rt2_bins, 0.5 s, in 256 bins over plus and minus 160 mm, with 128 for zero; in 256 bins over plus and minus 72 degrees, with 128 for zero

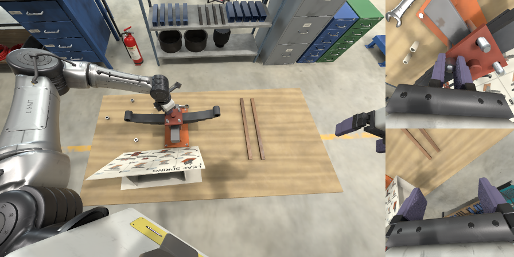R 530 -330 1237, 0 0 -100, 0 -100 0, 94. L 462 300 985, 0 0 -100, -36 -93 0, 19. Base. Camera 211 26 1596, 33 17 -93, 46 -89 0

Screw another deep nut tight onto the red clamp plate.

0 128 128 128 128 128 128 0 128 128 128 128 128 128 164 128 128 128
